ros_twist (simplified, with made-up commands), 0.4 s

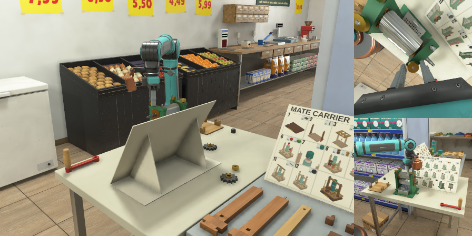R 639 -376 1035, 0 0 -100, 98 -22 0, 36. Base. Camera 1889 -863 1401, -85 42 -31, 44 90 0

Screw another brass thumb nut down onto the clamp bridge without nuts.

twist: {linear: {x: 0.001, y: -0.001, z: 0.002}, angular: {x: 0.00, y: 0.01, z: 2.07}}
gripper: {position: 0.036}
cmd_vel: {linear: {x: 0.000, y: 0.000}, angular: {z: 0.000}}
